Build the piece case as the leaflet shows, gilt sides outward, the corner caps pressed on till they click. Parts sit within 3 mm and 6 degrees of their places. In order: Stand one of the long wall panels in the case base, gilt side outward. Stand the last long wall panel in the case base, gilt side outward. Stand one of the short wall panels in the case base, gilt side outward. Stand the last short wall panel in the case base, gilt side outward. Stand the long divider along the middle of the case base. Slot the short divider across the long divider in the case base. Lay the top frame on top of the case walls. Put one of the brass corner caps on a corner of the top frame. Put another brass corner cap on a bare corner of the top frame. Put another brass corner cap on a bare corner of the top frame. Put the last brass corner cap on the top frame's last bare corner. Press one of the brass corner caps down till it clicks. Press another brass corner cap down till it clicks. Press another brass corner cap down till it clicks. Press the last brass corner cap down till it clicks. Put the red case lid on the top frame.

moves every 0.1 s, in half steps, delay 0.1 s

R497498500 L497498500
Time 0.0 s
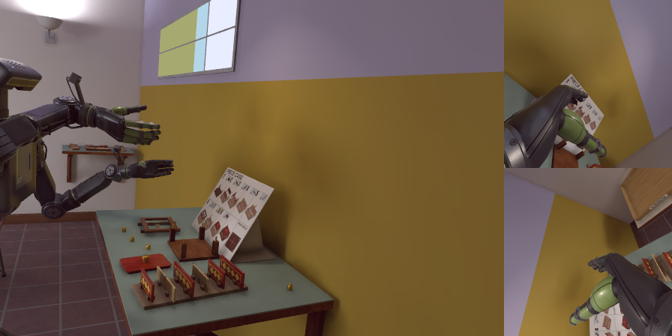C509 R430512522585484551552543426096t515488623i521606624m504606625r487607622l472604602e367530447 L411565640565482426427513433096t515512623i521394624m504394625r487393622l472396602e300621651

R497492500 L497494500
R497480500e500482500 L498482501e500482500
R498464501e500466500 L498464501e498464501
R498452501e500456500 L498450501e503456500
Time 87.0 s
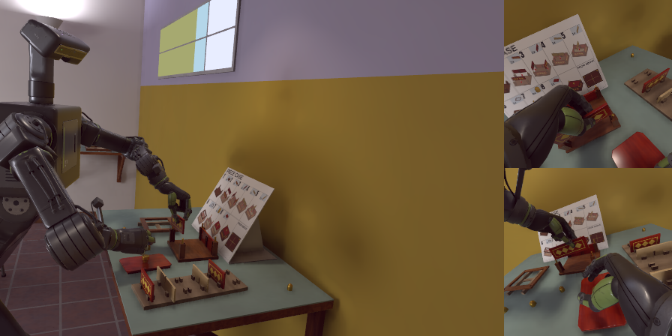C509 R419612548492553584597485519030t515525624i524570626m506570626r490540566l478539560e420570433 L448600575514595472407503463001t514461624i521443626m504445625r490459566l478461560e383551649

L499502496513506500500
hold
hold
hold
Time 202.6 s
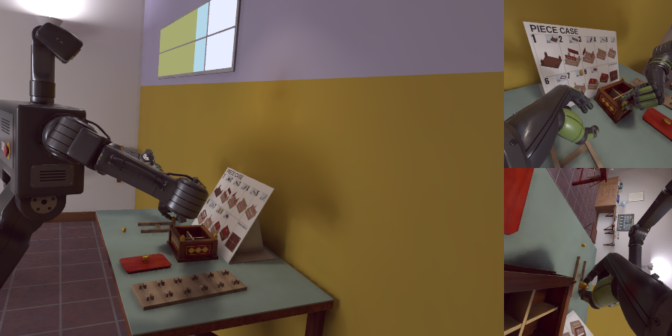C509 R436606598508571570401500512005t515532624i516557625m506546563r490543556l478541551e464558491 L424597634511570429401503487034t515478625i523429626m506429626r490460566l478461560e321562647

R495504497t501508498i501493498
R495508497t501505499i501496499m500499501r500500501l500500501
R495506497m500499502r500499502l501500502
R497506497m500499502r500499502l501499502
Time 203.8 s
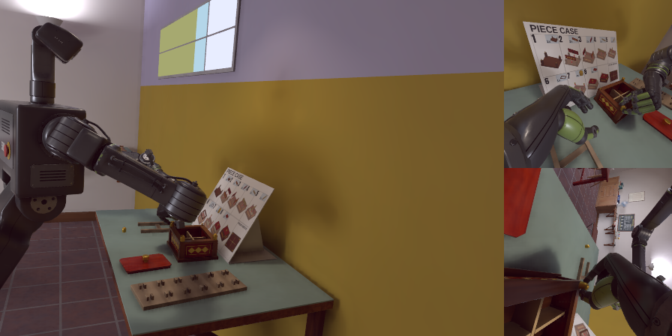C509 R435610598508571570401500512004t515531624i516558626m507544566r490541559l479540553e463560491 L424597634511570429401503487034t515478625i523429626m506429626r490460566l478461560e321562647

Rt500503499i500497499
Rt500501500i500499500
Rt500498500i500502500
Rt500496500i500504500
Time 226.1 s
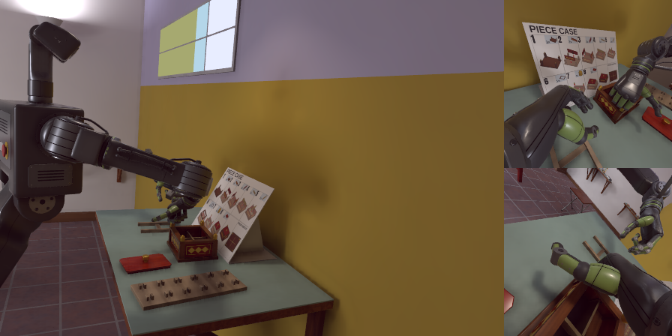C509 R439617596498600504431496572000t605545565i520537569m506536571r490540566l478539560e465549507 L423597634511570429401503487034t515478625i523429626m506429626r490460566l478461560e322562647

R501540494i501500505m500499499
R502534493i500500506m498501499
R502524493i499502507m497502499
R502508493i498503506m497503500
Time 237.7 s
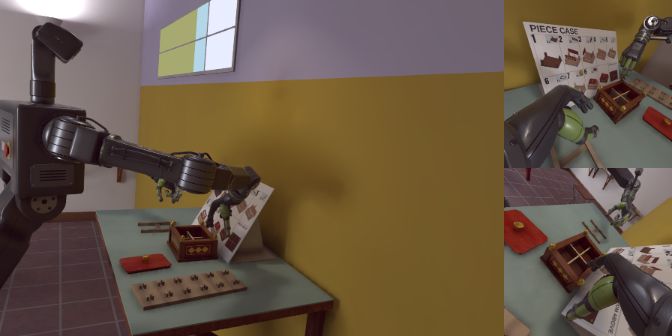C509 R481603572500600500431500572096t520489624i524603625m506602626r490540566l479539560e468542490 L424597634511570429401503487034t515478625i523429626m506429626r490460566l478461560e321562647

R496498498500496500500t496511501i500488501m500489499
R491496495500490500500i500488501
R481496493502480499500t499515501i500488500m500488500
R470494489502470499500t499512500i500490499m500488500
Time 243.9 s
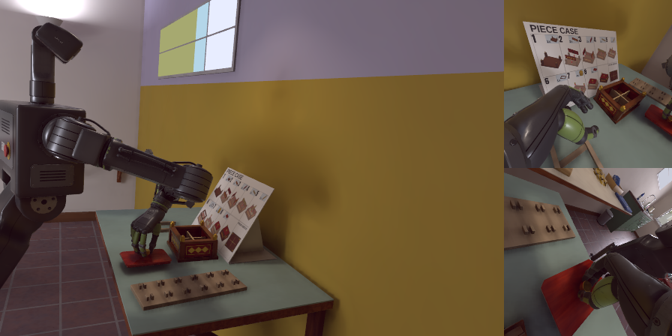C509 R426619547494600503453500412016t516529625i521561626m503557625r490540566l479539559e465551505 L424597634511570429401503487034t515478625i523429626m506429626r490460566l478461560e321562647

hold
R498492504500504500500
R496482511500512500500
R495468519500524500500
R495458528501534502500
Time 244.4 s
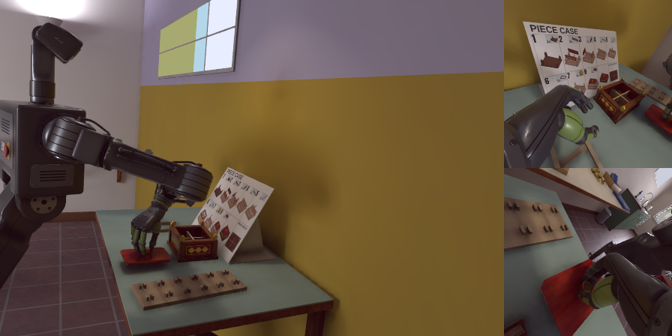C509 R426618549494600503450500414016t516529625i521561626m503557625r490540566l479539559e465551505 L424597634511570429401503487034t515478625i523429626m506429626r490460566l478461560e321562647

R496450539503542500500
R500444544500548500500
R507444549500550500500
R513448549500550500500
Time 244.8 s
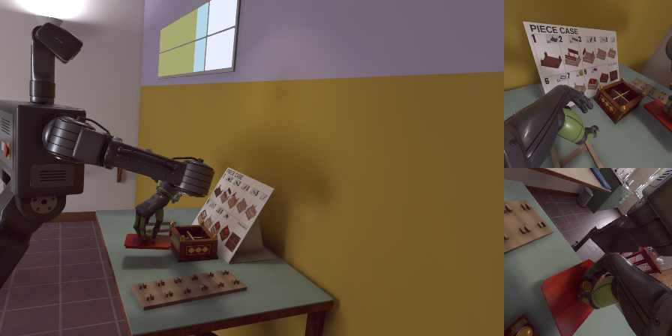C509 R425608557495600505426500433016t516529625i521561626m503557625r490540566l479539559e466547505 L424597634511570429401503487034t515478625i523429626m506429626r490460566l478461560e321562647

R518452550500550500500
R523458549501548502500
R528464549503548500500
R534468547502550499500
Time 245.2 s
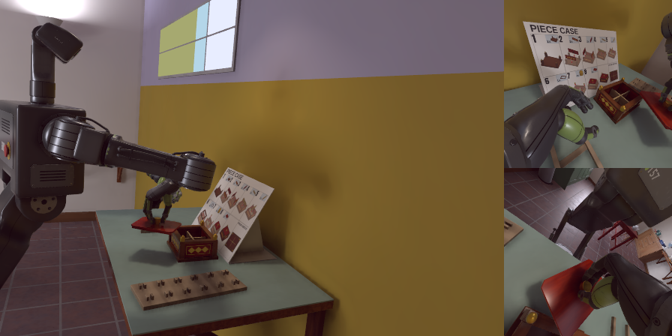C509 R429598569497600506406499465016t516529625i521561626m503557625r490540566l479539559e467543505 L424597635511570429401503487034t515478625i523429626m506429626r490460566l478461560e321562647

R538474546500550500500
R541480544500548500500
R545488538502548499500
R548496533502548499500
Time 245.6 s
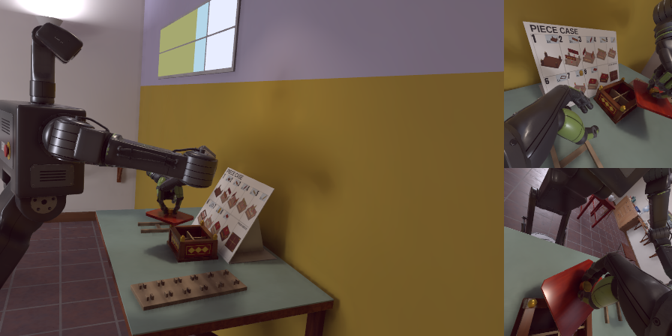C509 R438592579500600506400500502016t516529625i521561626m503557625r490540566l479539559e467541505 L424597634511570429401503487034t515478625i523429626m506429626r490460566l478461560e321562647

R552506525503548500500
R552514519503548500500
R547522513500544500500
R539528506500538500500
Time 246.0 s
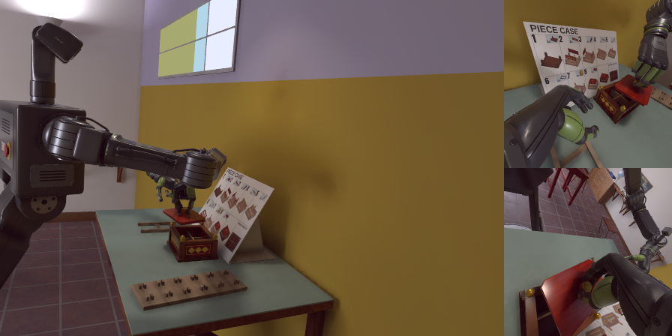C509 R449594586502600507408500539016t516529625i521561626m503557625r490540566l479539559e468541502 L424597634511570429401503487034t515478625i523429626m506429626r490460566l478461560e321562647

R528530503502528499500
R518528500502520499500
R509518498
R502510496500502500500
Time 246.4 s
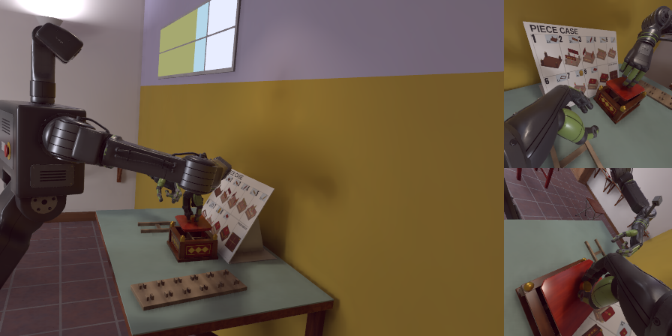C509 R456601587504600506419500559016t516529625i521561626m503557625r490540566l479539559e468544499 L424597634511570429401503487034t515478625i523429626m506429626r490460566l478461560e321562647

R499504498
hold
hold
hold
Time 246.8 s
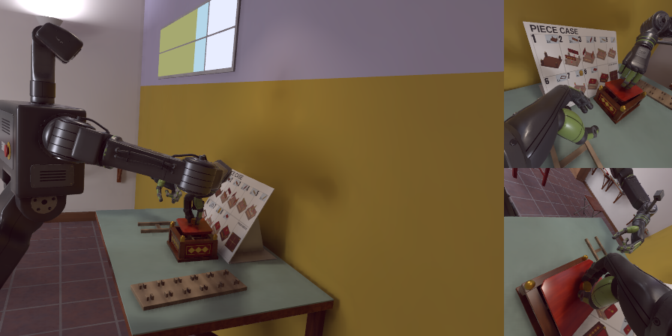C509 R457603587504600506420500560016t516529625i521561626m503557625r490540566l479539559e468545499 L424597634511570429401503487034t515478625i523429626m506429626r490460566l478461560e321562647

R497500497499498498500
R496504495496496498500
R495508497496494498500
R495508497496494498500
R497508497
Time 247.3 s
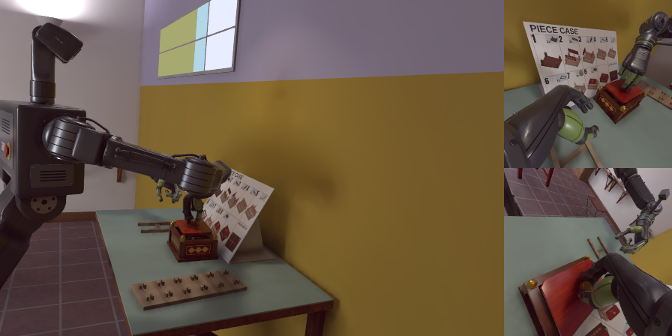C509 R456604587505600504418502557016t516529625i521561626m503557625r490540566l479539559e467545500 L424597634511570429401503487034t515478625i523429626m506429626r490460566l478461560e321562647

R499506498
R499506498
R499506498
R499506498
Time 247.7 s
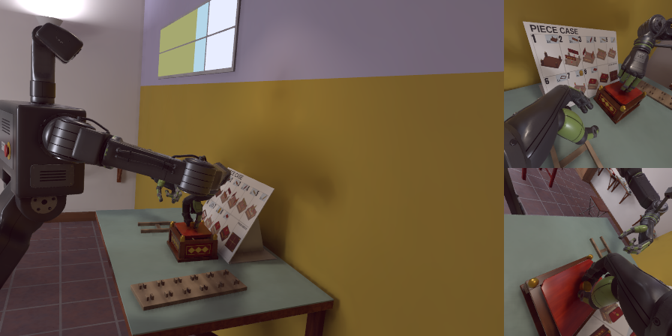C509 R456606587505600503417503556016t516529625i521561626m503557625r490540566l479539559e467546501 L424597634511570429401503487034t515478625i523429626m506429626r490460566l478461560e321562647

R497506497
R497506497
R499506498
hold
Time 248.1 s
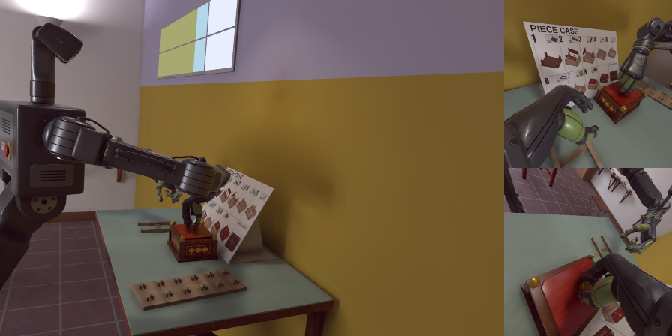C509 R456608587505600503417503556015t516529625i521561626m503557625r490540566l479539559e467547501 L424597634511570429401503487034t515478625i523429626m506429626r490460566l478461560e321562647

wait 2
R499498498t499502500i500497499m501500500
Rt500501500i500500501m500499500
Rt500498500i500502500m500502500
Rt500497500i499504500m499504500
R499494496t499491499i500510499m499513499
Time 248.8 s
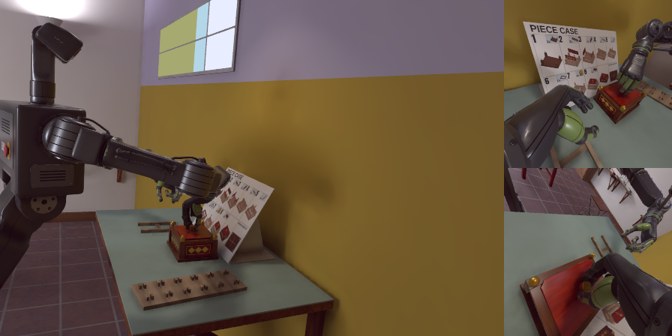C509 R456609587505600503417503556019t516527626i522562626m503559626r490540566l479539559e467547501 L424597634511570429401503487034t515478625i523429626m506429626r490460566l478461560e321562647

R497486497t499491499i501512500m501514500
R497472497t499496499i502508500m503510500
R495462494
R486452486t500502500
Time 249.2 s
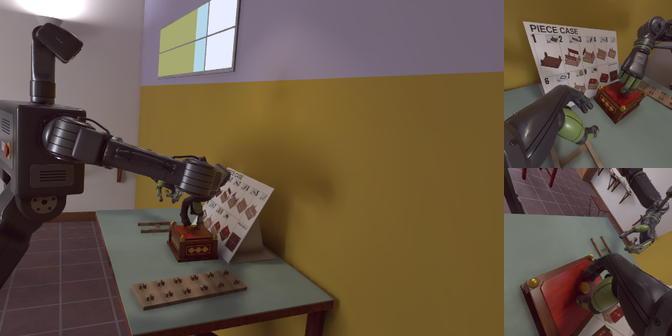C509 R456606586505600503417503556040t515518625i522573626m504573626r490540566l479539559e467546501 L424597634511570429401503487034t515478625i523429626m506429626r490460566l478461560e321562647

R476444478m501500500e507470481
R468444472e507468471
R461446465
R457446461
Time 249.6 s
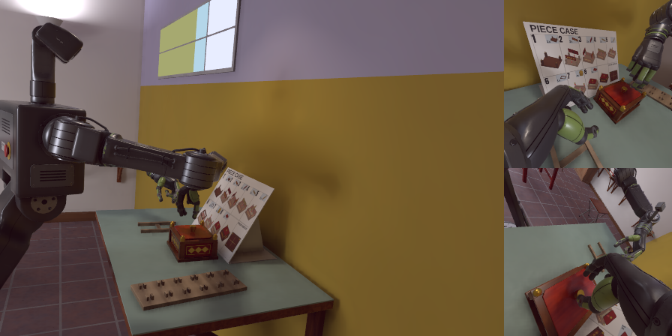C509 R452595582505600503417503556039t515520625i523574626m506574626r490540566l479539559e469539495 L424597634511570429401503487034t515478625i523429626m506429626r490460566l478461560e321562647

R457446461
R462454464
R468462472
R478474480
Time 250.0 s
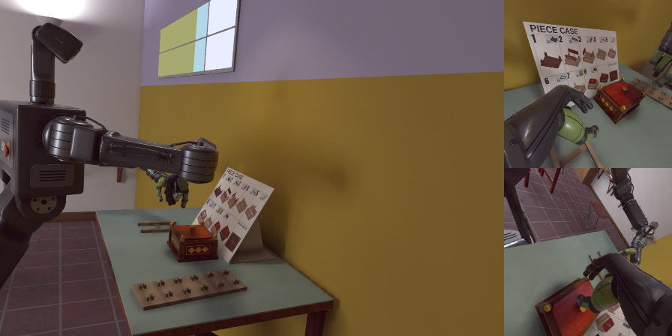C509 R443584574506600503417503556038t515520625i523574626m506574626r490540566l479539559e469534487 L424597634511570429401503487034t515478625i523429626m506429626r490460566l478461560e321562647

R485482489
R492490494
hold
hold
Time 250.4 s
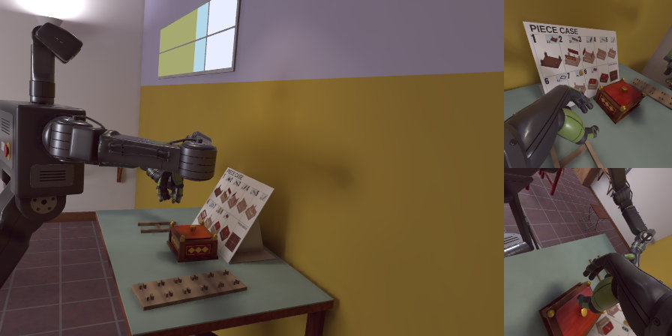C509 R439580572505600503417503556038t515520625i523574626m506574626r490540566l479539559e469533485 L424597634511570429401503487034t515478625i523429626m506429626r490460566l478461560e321562647

hold
hold
hold
hold
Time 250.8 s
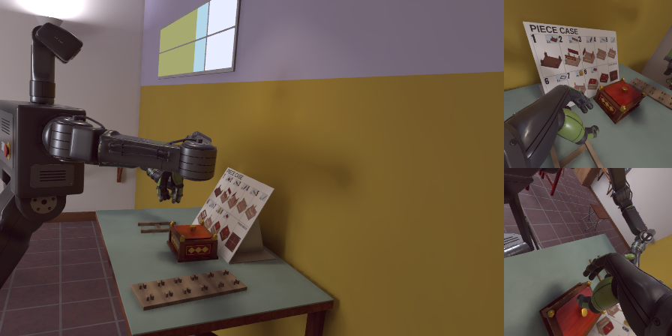C509 R439580572505600503417503556038t515520625i523574626m506574626r490540566l479539559e469533485 L424597634511570429401503487034t515478625i523429626m506429626r490460566l478461560e321562647

hold
hold
hold
hold
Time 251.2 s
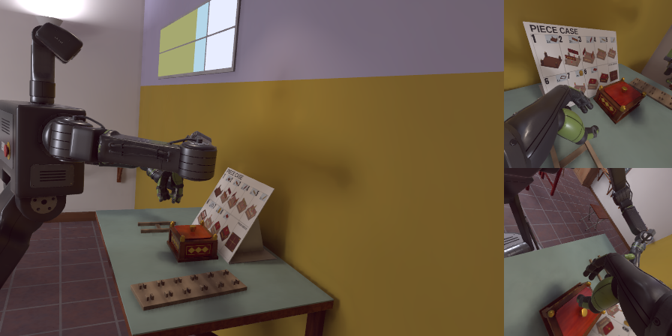C509 R439580572505600503417503556038t515520625i523574626m506574626r490540566l479539559e469533485 L424597634511570429401503487034t515478625i523429626m506429626r490460566l478461560e321562647

done
